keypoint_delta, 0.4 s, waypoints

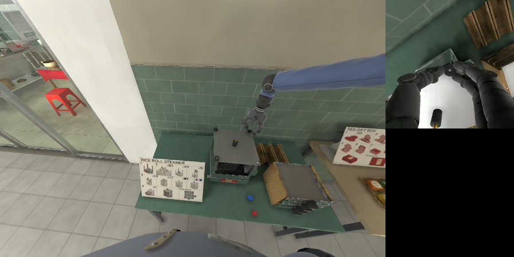R 402 658 622, -1 100 0, 77 0 -64, 17, tips 0 -23 176, 15 17 178, -15 16 178. Base. Camera 975, 0 72 70, 100 0 0

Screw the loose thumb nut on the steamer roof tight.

R500499501529501497473500500t500521491i500485494m500486494 B500500500
